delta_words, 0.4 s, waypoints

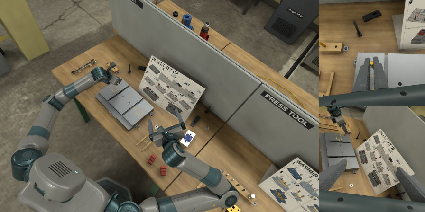R 109 853 433, -8 50 86, 90 -35 28, 128. L -165 1113 840, 32 80 50, 83 1 -55, 9. Base. Camera 1239, 9 86 50, 99 -10 0

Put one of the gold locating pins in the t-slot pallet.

R right 0 tipaway 0 L right 29 down 19 near 86 tipnear 1 cw 10 close 9 B500500500
